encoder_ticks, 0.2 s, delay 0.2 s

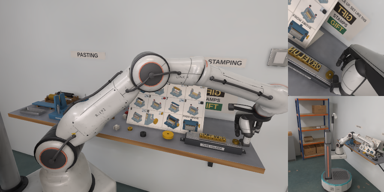R joints 49 42 65 19 74 -104, 629 -441 41, 2 0 -100, 95 32 2, 19, tips 20 38 154, 24 96 157, 9 62 105, -14 57 94, -30 56 85. Torso joints 355. Base. Camera -118 -447 452, 76 56 -33, 60 -80 2
2602,2526,2785,2269,2888,864,19,20,38,154,24,96,157,9,62,105,-14,57,94,-30,56,85,355,0,0,2048

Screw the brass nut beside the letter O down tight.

2607,2485,2854,2288,2865,849,20,26,37,155,24,96,157,9,62,105,-14,57,93,-30,56,85,355,0,0,2048
